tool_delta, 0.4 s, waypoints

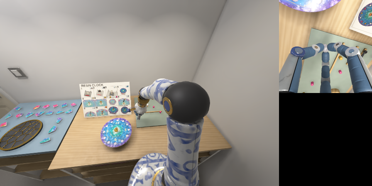R -7 589 442, -16 98 13, 10 -11 99, 10, tips 0 -12 146, 11 7 146, -12 7 146. Base. Camera 705, 0 64 77, 100 0 0

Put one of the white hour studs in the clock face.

R567367500504502482490t500510495i487493492m512493493 B500500500
